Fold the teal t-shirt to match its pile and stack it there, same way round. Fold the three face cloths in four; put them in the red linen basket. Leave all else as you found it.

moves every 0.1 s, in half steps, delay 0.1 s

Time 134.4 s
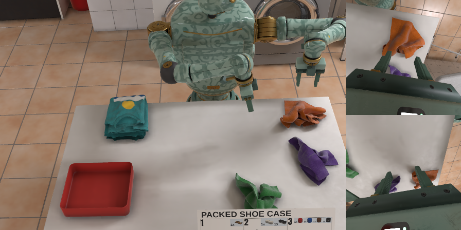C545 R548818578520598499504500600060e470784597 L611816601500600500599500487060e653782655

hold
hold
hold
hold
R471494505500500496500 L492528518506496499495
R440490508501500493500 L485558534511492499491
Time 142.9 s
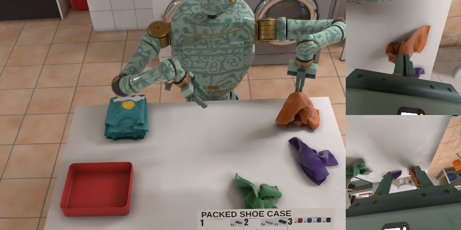C545 R503813582560580497505501600060e414808610 L602817596497599489593499464004e653782651

R482500501500500491500 L485440469480522505500
R482500501499500489500 L483442470479522503500
R483500503500500488500 L480444477482524501500
R484498500500500488500 L472448484485528502500
R486498499500500488500 L469450485485528502500
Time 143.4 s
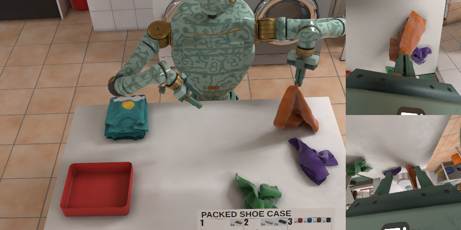C545 R498813583568573497505500600060e409814616 L597801588490596473583493445004e651777648

R487500501500500488500 L469450485485528502500
R488500502499500487500 L467450486485528502500e491476489
R487500501498500488500 L468450488485528502500
R487500501499500489500 L468448488485528502500
R487498501500500488500 L468448488485528502500
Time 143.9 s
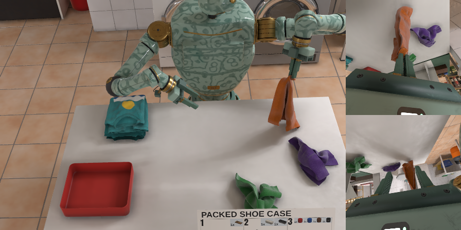C545 R494813583576565496505500600060e405819622 L589788584480591464566486427004e649771644

R486498499500500488500 L467450486485528502500
R487500501500500488505 L466452489485528502500
R489500501499500489500 L460462495487526501500
R494498501500500491507 L454472503489524497500
R494500501501500493500 L448476506489524497500
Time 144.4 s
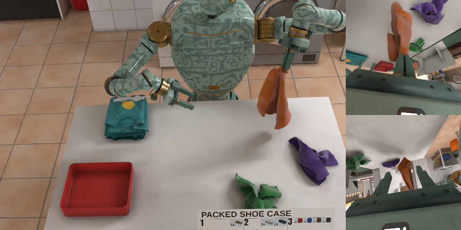C545 R491813582583556496505500600065e403823627 L579775581469586459546476414004e645766639

R494500501501500493505 L448476506489524497500
R496498500500500491500 L448476506489524497500
R496498500500500491505 L450478505491524496500
R494500501500500491500 L450478505491524496500
R494500501499500494500 L453478506492524498500
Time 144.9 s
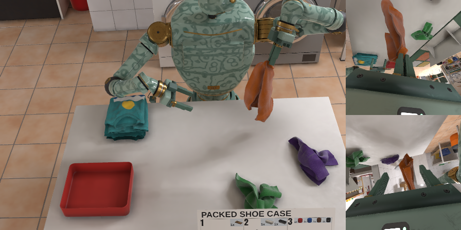C545 R489813582587550496505500600081e402826630 L565769582463583459525466409004e640761632

L471484505493516499500e489486493
L490494503
hold
hold
hold
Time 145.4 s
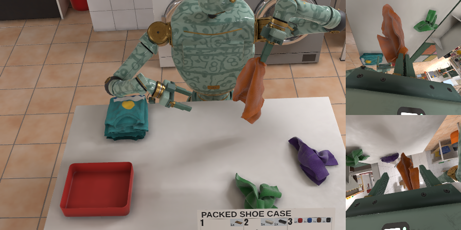C545 R488813582588547496505500600081e402827632 L559766583460582459514461409004e637758630

hold
hold
hold
hold
hold
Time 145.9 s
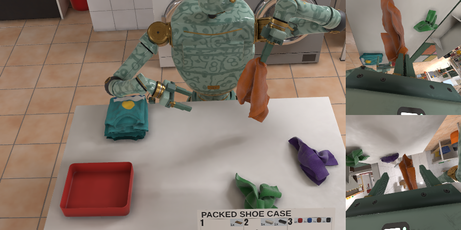C545 R488813582588547496505500600081e402827632 L558766583460582459514462409004e637758630

hold
hold
hold
hold
hold
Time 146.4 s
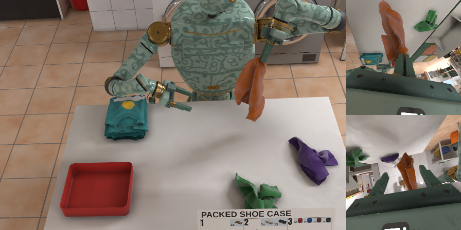C545 R488813582588547496505500600081e402827632 L558766583460582459514462409004e637758630

hold
hold
hold
hold
hold
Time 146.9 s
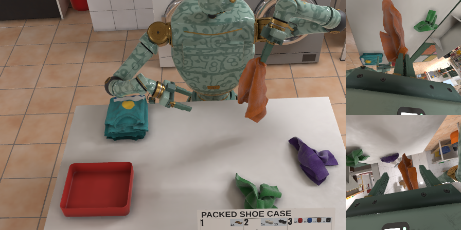C545 R488813582588547496505500600081e402827632 L558766583460582459514462409004e637758630

hold
hold
hold
hold
hold
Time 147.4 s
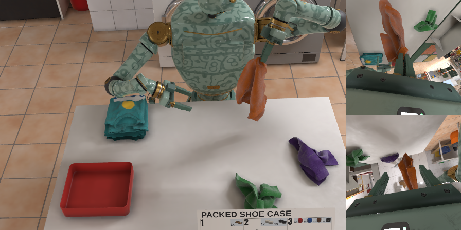C545 R488813582588547496505500600081e402827632 L558766583460582459514462409004e637758630

hold
hold
hold
hold
hold
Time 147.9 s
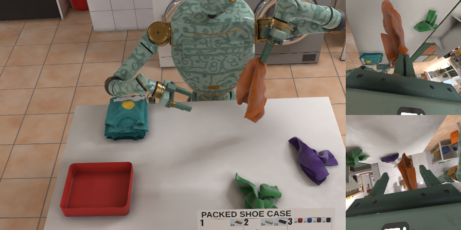C545 R488813582588547496505500600081e402827632 L558766583460582459514462409004e637758630

hold
hold
hold
hold
hold
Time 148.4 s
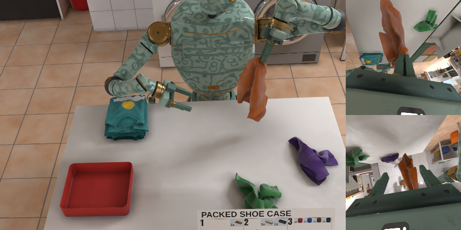C545 R488813582588547496505500600081e402827632 L558766583460582459514462409004e637758630

hold
hold
hold
hold
hold
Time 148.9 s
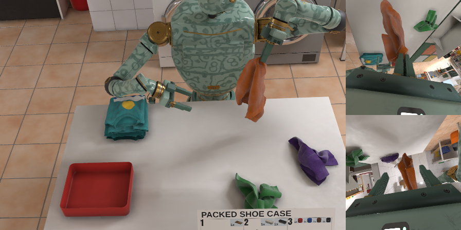C545 R488813582588547496505500600081e402827632 L558766583460582459514462409004e637758630

hold
hold
hold
hold
hold
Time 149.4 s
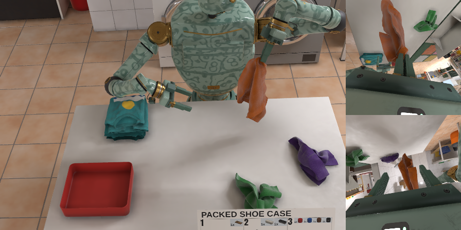C545 R488813582588547496505500600081e402827632 L558766583460582459514462409004e637758630

hold
hold
hold
hold
hold
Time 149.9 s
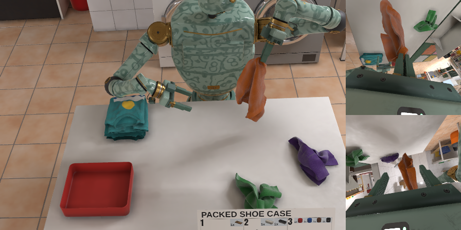C545 R488813582588547496505500600081e402827632 L558766583460582459514462409004e637758630

hold
hold
hold
hold
hold
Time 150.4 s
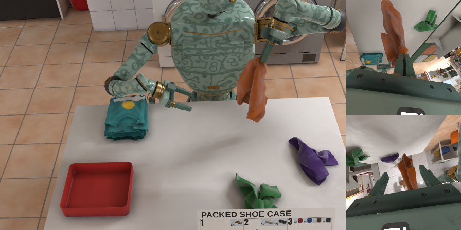C545 R488813582588547496505500600081e402827632 L558766583460582459514462409004e637758630

hold
hold
hold
hold
hold
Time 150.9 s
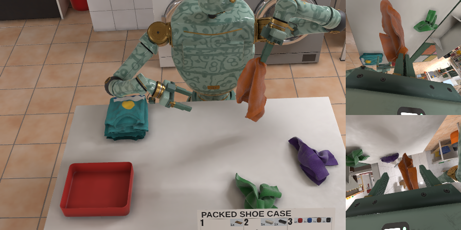C545 R488813582588547496505500600081e402827632 L558766583460582459514462409004e637758630

hold
hold
hold
hold
hold
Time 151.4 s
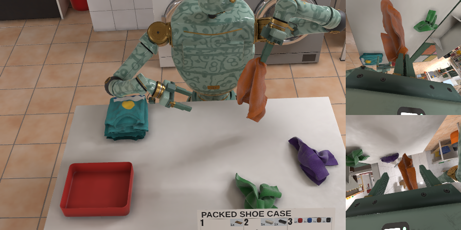C545 R488813582588547496505500600081e402827632 L558766583460582459514462409004e637758630

hold
hold
hold
hold
hold
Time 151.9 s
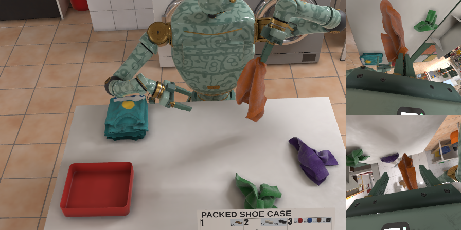C545 R488813582588547496505500600081e402827632 L558766583460582459514462409004e637758630

hold
hold
hold
hold
R510494497501504497497 L500496496500490500500
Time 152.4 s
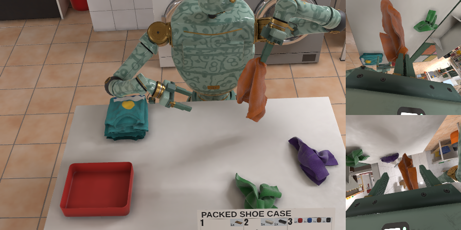C545 R488813582588547496505500600081e402827632 L558766583460582459514462409004e637758630

R521488493500510496500 L499492487500482500500
R526484490497512495500 L500492484500478500500
R526484490498512497495 L500492484499478498500
R525486491500512496500 L499490487497476499500
R525486491500512496500 L499492487498476501500
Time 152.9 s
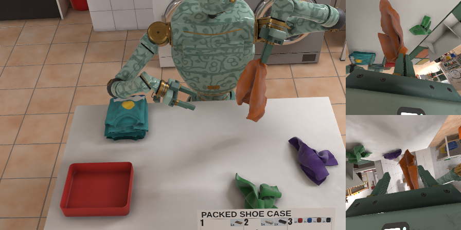C545 R494811580589545488513500599073e405828629 L558764579467582454527462412004e634754629

R525484491498512497500 L501492486500476500500
R525484491498512497495 L502492483500476500500
R525486491498512497500 L500490484500478500500
R525486491498514497500 L499490487500478500500
R525484491498512497500 L499492487498476501500
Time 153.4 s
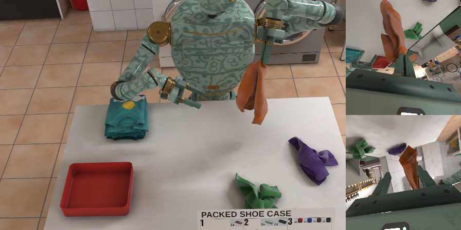C545 R500807577588542478524501597068e409830626 L558762575478582448546462420003e630749628

R524484489499512494495 L501492486498476501500
R525486491499512494500 L501492486500476500500
R523486492498512497500 L499490487500476500500
R523484492498512497500 L500490488499476498500
R524484489498514497495 L500490488497478499500e477486492
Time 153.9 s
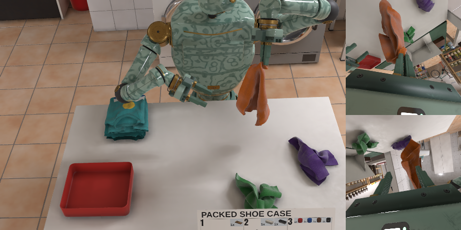C545 R507803574587538467535501594063e414830622 L558760571490582444563462432003e625743628

R525486491498512497500 L501492486498478501500e479492487
R525486491500512496500 L501492486500476500500e478492485
R525484491500512496500 L500492488500476500500
R523486492498512497495 L500492488500478500500
R523486492498512497500 L501490486500478500500
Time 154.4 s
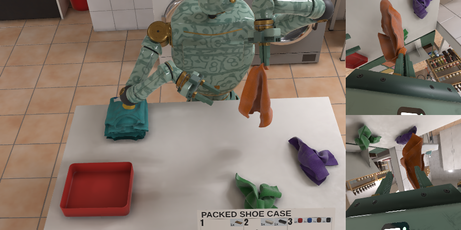C545 R514799571583534457546500589058e420830617 L558758567502582443576462447003e619740625

R523486492500512496500e540508485 L499492487498476501500
R522484490500512496500e549516486 L500490488497476499500e474486494
R522486490498512497500e549514489 L501490490499478498500e474494487
R513492495499508498500e529508495 L501494493500486500500
R504498500500504500497 L499498498
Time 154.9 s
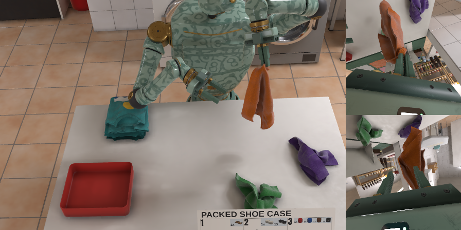C545 R520796568579531447556500583053e431832613 L559756563514582445585461465003e611736624

hold
hold
hold
hold
hold
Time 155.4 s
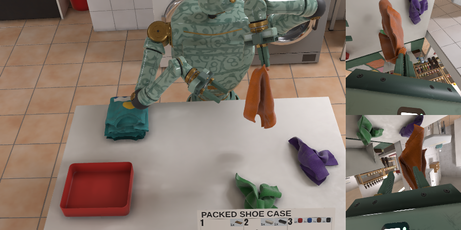C545 R521795568578531446557500582050e432833613 L559756563515582445586462466003e611736623

hold
hold
hold
hold
hold
